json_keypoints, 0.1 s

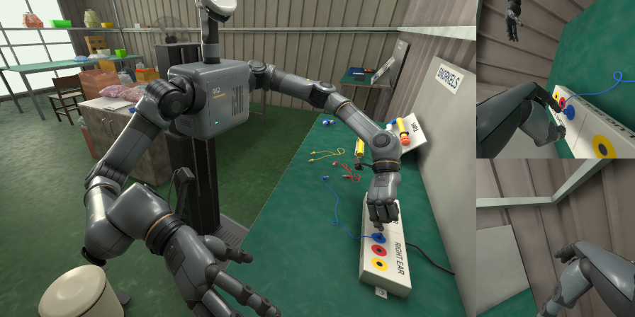R 557 -455 243, 69 50 -52, 70 -64 32, 96, tips 17 -13 122, 29 106 123, 6 107 125, -18 107 121. L 703 -15 92, 50 -8 -86, 11 99 -3, 13, tips 17 -25 123, 25 -68 125, 6 -43 75, -13 -40 66. Base. Camera 651 -610 559, -53 67 -51, 79 62 0
{"right": {"points": [473.9, -515.3, 305.2, 516.1, -418.2, 224.1, 597.6, -491.9, 261.2], "thumb": [16.8, -12.7, 121.9], "index": [29.1, 106.0, 123.5], "middle": [5.6, 107.0, 124.6], "ring": [-18.0, 106.8, 121.1]}, "left": {"points": [642.7, -5.2, 195.7, 704.6, 2.1, 91.8, 700.9, -31.2, 92.7], "thumb": [16.7, -25.5, 123.2], "index": [25.4, -67.5, 125.3], "middle": [5.6, -43.4, 75.0], "ring": [-13.1, -40.4, 66.5]}, "base": [0.0, 0.0, 0.000]}

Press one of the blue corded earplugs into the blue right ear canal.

{"right": {"points": [473.9, -515.4, 305.1, 516.0, -418.4, 224.0, 597.6, -492.1, 261.1]}, "left": {"points": [645.6, -3.7, 193.5, 707.6, 3.6, 89.6, 703.9, -30.2, 90.6], "thumb": [16.6, -25.3, 123.1], "index": [25.4, -67.3, 125.0], "middle": [5.6, -43.4, 75.1], "ring": [-13.3, -40.4, 66.6]}, "base": [0.1, 0.0, 0.000]}
